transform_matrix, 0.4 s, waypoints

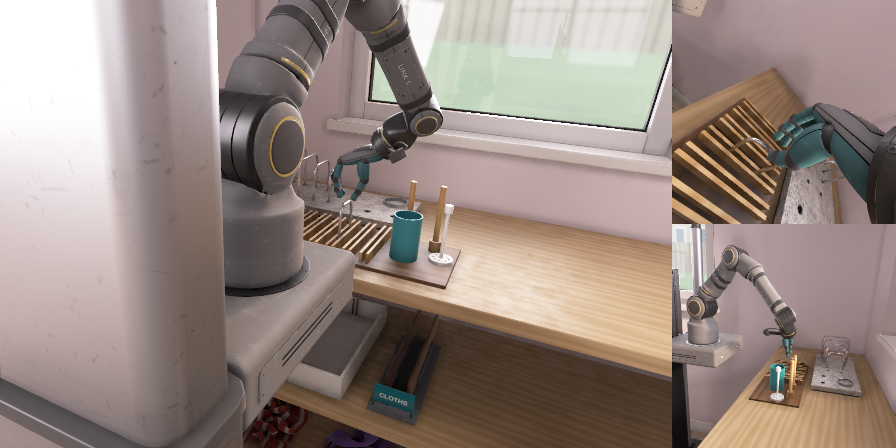R 450 23 114, 5 13 -99, -1 99 13, 15, tips 12 26 105, 20 53 106, 6 53 105. Base. Camera -369 -283 388, 86 35 -37, 39 -92 6
matrix: -0.999 -0.007 0.047 0.450 -0.001 0.992 0.129 0.023 -0.047 0.129 -0.990 0.114; gripper: 0.015; thumb: 0.012 0.026 0.105; index: 0.020 0.053 0.106; middle: 0.006 0.053 0.105
base: 0.000 0.000 0.000

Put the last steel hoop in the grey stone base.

matrix: -0.998 -0.018 0.053 0.450 -0.011 0.991 0.131 0.023 -0.055 0.131 -0.990 0.096; index: 0.019 0.052 0.106; middle: 0.005 0.053 0.106
base: -0.001 -0.001 0.000
